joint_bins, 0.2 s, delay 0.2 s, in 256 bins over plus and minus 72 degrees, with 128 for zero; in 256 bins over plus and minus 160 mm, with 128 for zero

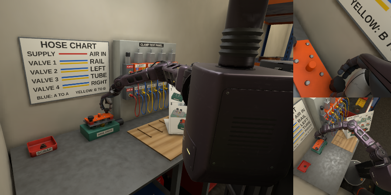R joints 94 79 -116 66 91 -34 14, 478 -585 125, 0 0 -100, 91 -41 0, 37, tips 13 14 105, 20 64 106, 5 64 105, -8 33 55, -18 33 50. Torso joints 734. Base. Camera 203 325 497, 4 -95 -30, -100 -5 4

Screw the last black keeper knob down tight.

128 128 128 128 128 128 128 90 128 133 128 128 123 128 128 125 128 128 128 128 128 128 128 128 128 128 128
